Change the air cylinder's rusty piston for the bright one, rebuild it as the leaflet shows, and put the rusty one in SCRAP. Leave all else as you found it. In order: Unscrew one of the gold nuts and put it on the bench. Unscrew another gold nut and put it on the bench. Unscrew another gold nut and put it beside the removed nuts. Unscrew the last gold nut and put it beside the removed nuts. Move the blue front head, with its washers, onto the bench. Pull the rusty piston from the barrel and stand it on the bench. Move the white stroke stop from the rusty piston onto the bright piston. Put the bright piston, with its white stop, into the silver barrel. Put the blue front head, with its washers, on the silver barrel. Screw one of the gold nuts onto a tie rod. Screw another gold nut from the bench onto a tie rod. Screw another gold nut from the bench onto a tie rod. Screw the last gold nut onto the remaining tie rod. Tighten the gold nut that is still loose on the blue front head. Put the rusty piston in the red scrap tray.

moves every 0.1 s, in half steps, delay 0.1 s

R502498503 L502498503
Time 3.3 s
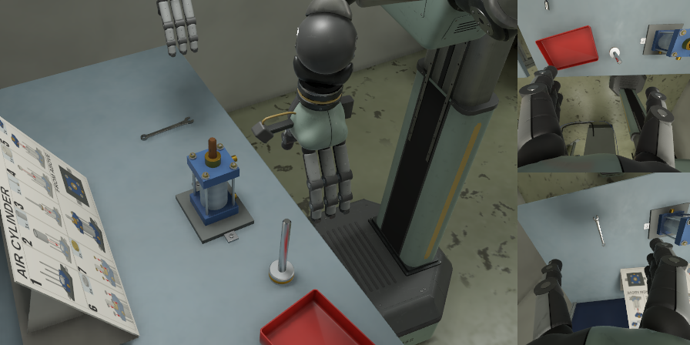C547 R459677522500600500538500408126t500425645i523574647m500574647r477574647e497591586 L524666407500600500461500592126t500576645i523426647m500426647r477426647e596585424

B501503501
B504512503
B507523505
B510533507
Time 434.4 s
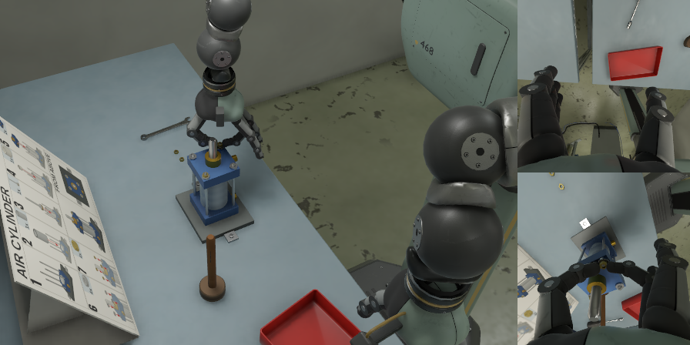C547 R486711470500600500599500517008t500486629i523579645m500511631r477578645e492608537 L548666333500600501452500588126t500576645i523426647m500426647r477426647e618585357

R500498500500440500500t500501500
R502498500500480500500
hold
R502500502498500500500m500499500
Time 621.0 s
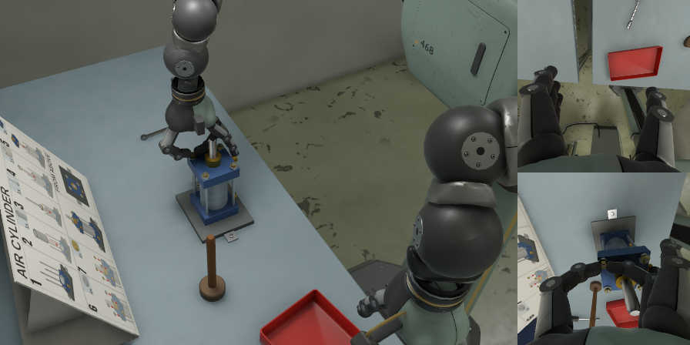C547 R473711463500600500590500543005t500488629i523585642m500511631r477580644e489617531 L548666333500600500452500588126t500576645i523426647m500426647r477426647e618584357

R502500502500496502500t500502499i500499500m500497499r500500501
R502500502500488502500t500499500i500503498m500501500r500501500
R502500502500456500500e502490490
R502500502500420500500t500499500r500501499
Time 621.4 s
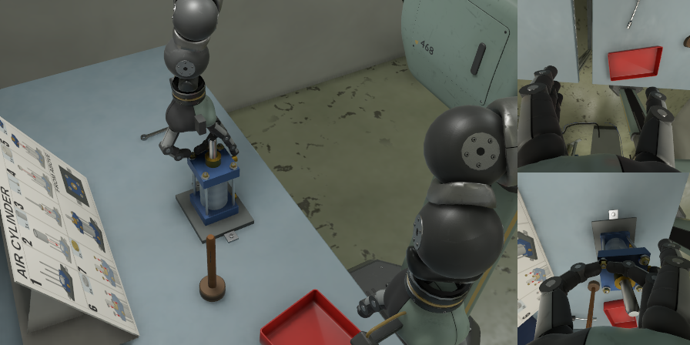C547 R473712463500600500586500551006t500487629i523584642m500511630r477580644e489617531 L548666333500600501452500588126t500576645i523426647m500426647r477426647e618584357

R502498502500406502500r500500499
R502498502498404502500
R502498502500402500500e506480489
R502498502500402500500i500503498r500504498
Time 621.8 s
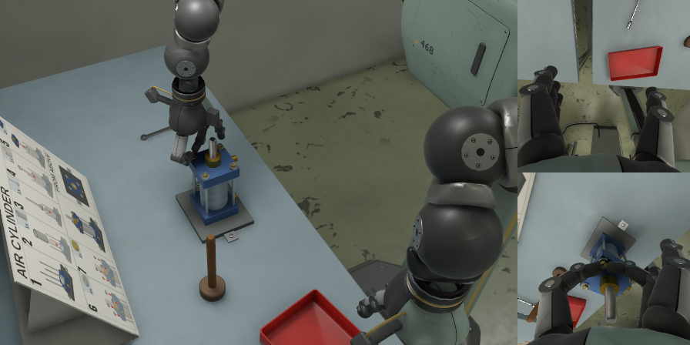C547 R473712463500600499532501595007t500487629i523585642m500512630r477580644e490614531 L548666333500600501452500588126t500576645i523426647m500426647r477426647e618584357

R502498500500402500500
R502498502500410500500
R502498502500442502500
Ri500502499r500502499
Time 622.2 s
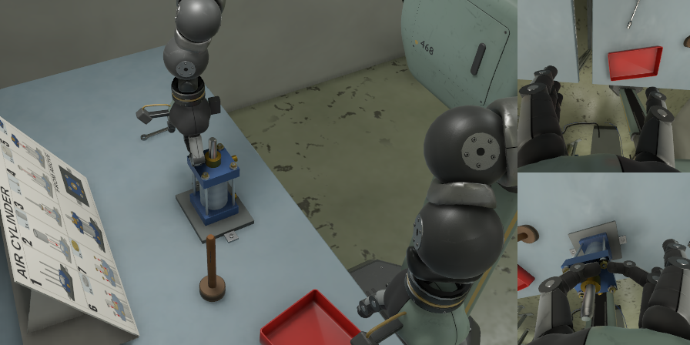C547 R473711463500600500465500593007t500487629i523588640m500512630r477584642e491609529 L548666333500600501452500588126t500576645i523426647m500426647r477426647e618584357

Ri500507495r500510494
Ri500510494r500514492
Rt500502500i500513491m500498500r500516489
Rt500505500m500495500
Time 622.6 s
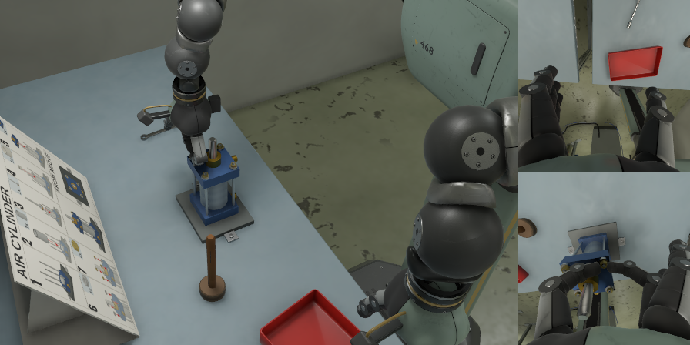C547 R473711463499600500462500592007t500487629i523596635m500512630r477595635e491609529 L548666333500600501452500588126t500576645i523426647m500426647r477426647e618584357

hold
Rt500499500m500499500
Rt500502497i500500499m500495496r500499500
Ri500498501m500494496r500498502
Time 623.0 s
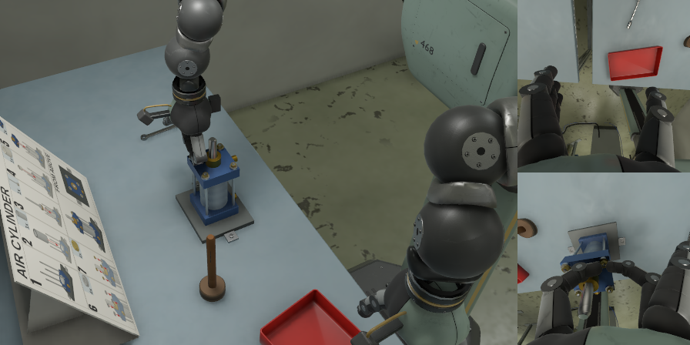C547 R473711463499600500462500592004t500488629i523601631m500511631r477602630e492609529 L548666333500600501452500588126t500576645i523426647m500426647r477426647e618584357

R502500502500506500500t500503498i500498502r500496504
R502500502498542500500t500504498i500499501m500494497r500494505
R502500500498580500500i500499500m500493497r500495504e494516499
R502500502500598498500t500505497i500498501m500492496r500496503
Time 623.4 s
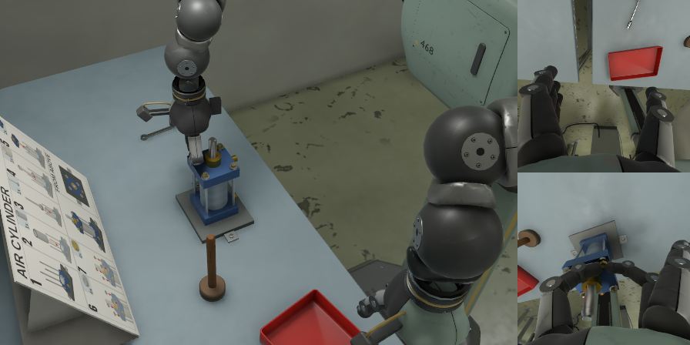C547 R473711463499600499483501599004t500488629i523597634m500510630r477597634e491610530 L548666333500600501452500588126t500576645i523426647m500426647r477426647e618585357

R502500502500600498500i500497502m500491496r500495503
R502500502500600500500t500506497i500493504m500491495r500495504
R502500502500600500500i500493504m500490495r500494504e496514499
R502500502500600500500t500507496i500493504m500489494r500494504
